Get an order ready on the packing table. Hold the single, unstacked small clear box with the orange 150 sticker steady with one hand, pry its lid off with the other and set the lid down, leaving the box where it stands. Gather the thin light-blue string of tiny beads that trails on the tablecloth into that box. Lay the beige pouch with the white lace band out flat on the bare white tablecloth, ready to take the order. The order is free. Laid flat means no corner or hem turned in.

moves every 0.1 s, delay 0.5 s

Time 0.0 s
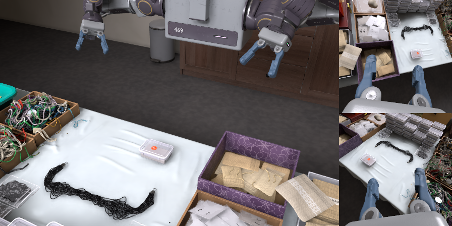C534 R437609499508555417409471472072e424602595 L553596437447573457434496575072e633572480

hold
B505500500
B518501500
B531502500
B536503500
B530502500
B514501500
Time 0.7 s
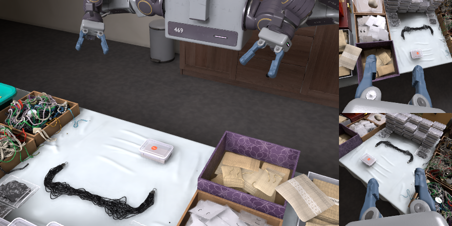C534 R437610499508555417409471472072e423602594 L553597437447573457434496575072e632572480

hold
hold
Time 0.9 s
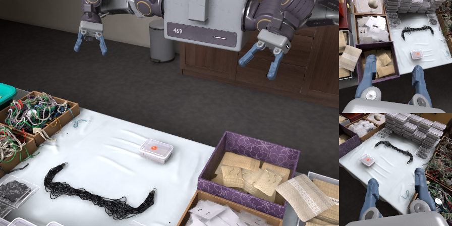C534 R436610495508556417409471472072e423602592 L552597434447573457434496575072e631572478

hold
hold
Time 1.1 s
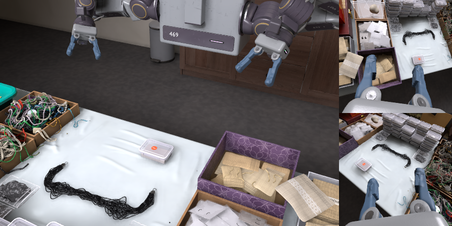C534 R432609486508555417409471472072e420602585 L548596425447573457434496575072e628572470

hold
hold
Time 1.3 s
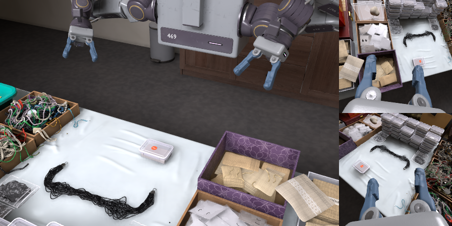C534 R431609484508555417409471472072e418602581 L547596423447573457434496575072e627572466

hold
hold
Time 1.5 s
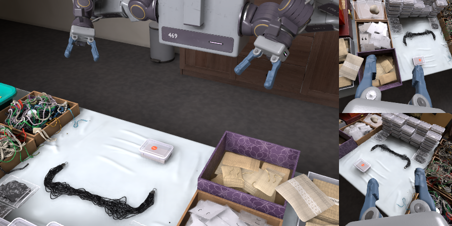C534 R432609485508555417409471472072e418602581 L548596424447573457434496575072e627572467

R503503498500498499500 L495503502500503499500
R508507495501496498500 L489508505500506498500
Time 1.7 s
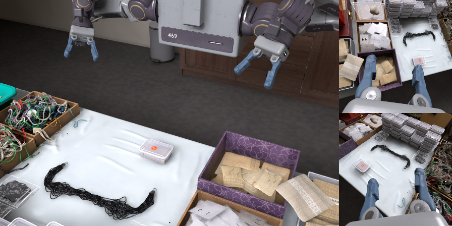C534 R432609485508555417409471472072e418602581 L548596424447573457434496575072e627572467

R514512490501492497500e498486500 L479515509501511496500e491494491
R520517487502488496500e496479499 L471521513501515495500e486491487
